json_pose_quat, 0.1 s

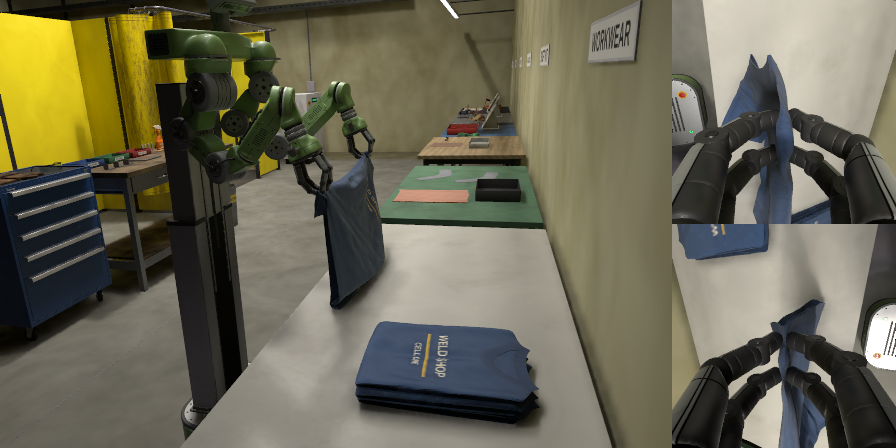R 441 -291 1159, 37 0 -93, -93 0 -37, 0, tips 19 -8 147, 18 9 148, -18 8 148, -18 -8 148. L 443 294 1158, 37 0 -93, 93 0 37, 1, tips 19 8 145, 18 -8 144, -18 -10 145, -18 8 144. Base. Camera 849 -1584 1448, -26 92 -28, 96 26 -5
{"right": {"position": [0.441, -0.291, 1.159], "rotation": [0.134, -0.692, 0.696, -0.136], "gripper": 0.000, "thumb": [0.019, -0.008, 0.147], "index": [0.018, 0.009, 0.148], "middle": [-0.018, 0.008, 0.148], "ring": [-0.018, -0.008, 0.148]}, "left": {"position": [0.443, 0.294, 1.158], "rotation": [0.135, 0.693, 0.695, 0.133], "gripper": 0.001, "thumb": [0.019, 0.008, 0.145], "index": [0.018, -0.008, 0.144], "middle": [-0.018, -0.010, 0.145], "ring": [-0.018, 0.008, 0.144]}, "base": [0.000, 0.000, 0.000]}

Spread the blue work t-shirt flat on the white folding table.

{"right": {"position": [0.434, -0.291, 1.162], "rotation": [0.135, -0.692, 0.695, -0.138], "thumb": [0.018, 0.018, 0.132], "index": [0.018, -0.031, 0.122], "middle": [-0.018, -0.030, 0.122], "ring": [-0.018, 0.030, 0.122]}, "left": {"position": [0.436, 0.294, 1.161], "rotation": [0.137, 0.694, 0.694, 0.135], "gripper": 0.000, "thumb": [0.019, -0.012, 0.134], "index": [0.018, 0.020, 0.127], "middle": [-0.018, 0.020, 0.127], "ring": [-0.018, -0.020, 0.127]}, "base": [-0.051, 0.000, 0.001]}
